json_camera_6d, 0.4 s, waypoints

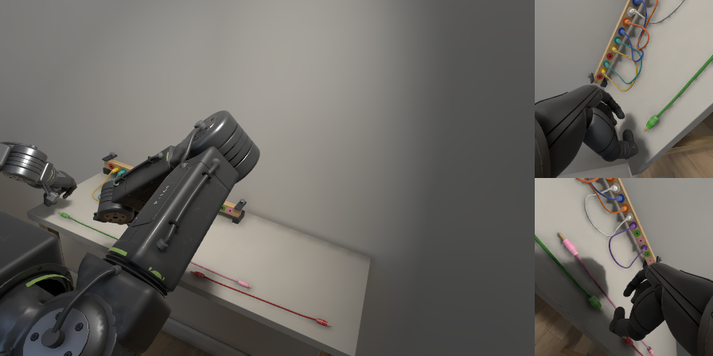R -252 167 836, 15 91 39, 35 -42 84, 10, tips 15 23 90, 14 56 91, 5 37 62, -8 34 55, -18 33 50. L -563 62 913, -45 71 54, -36 41 -84, 10, tips 14 -23 91, 14 -55 92, 5 -36 62, -8 -34 56, -18 -33 50. Base. Camera 647, 16 -85 -50
{"right": {"position": [-0.252, 0.167, 0.836], "rotation": [-0.923, -0.011, 0.384, 0.352, -0.421, 0.836], "gripper": 0.010, "thumb": [0.015, 0.023, 0.090], "index": [0.014, 0.056, 0.091], "middle": [0.005, 0.037, 0.062], "ring": [-0.008, 0.034, 0.055], "little": [-0.018, 0.033, 0.050]}, "left": {"position": [-0.563, 0.062, 0.913], "rotation": [0.816, 0.575, -0.064, -0.358, 0.414, -0.837], "gripper": 0.010, "thumb": [0.014, -0.023, 0.091], "index": [0.014, -0.055, 0.092], "middle": [0.005, -0.036, 0.062], "ring": [-0.008, -0.034, 0.056], "little": [-0.018, -0.033, 0.050]}, "base": [0.000, 0.000, 0.000]}

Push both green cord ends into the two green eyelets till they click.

{"right": {"position": [-0.263, 0.183, 0.847], "rotation": [-0.923, -0.011, 0.384, 0.353, -0.421, 0.836], "gripper": 0.011, "thumb": [0.015, 0.023, 0.090], "index": [0.014, 0.056, 0.091], "middle": [0.005, 0.037, 0.062], "ring": [-0.008, 0.034, 0.055], "little": [-0.018, 0.033, 0.049]}, "left": {"position": [-0.559, 0.083, 0.921], "rotation": [0.816, 0.575, -0.064, -0.358, 0.415, -0.837], "gripper": 0.010, "thumb": [0.014, -0.023, 0.091], "index": [0.014, -0.056, 0.092], "middle": [0.005, -0.036, 0.062], "ring": [-0.008, -0.033, 0.056], "little": [-0.018, -0.033, 0.049]}, "base": [0.000, 0.000, 0.000]}
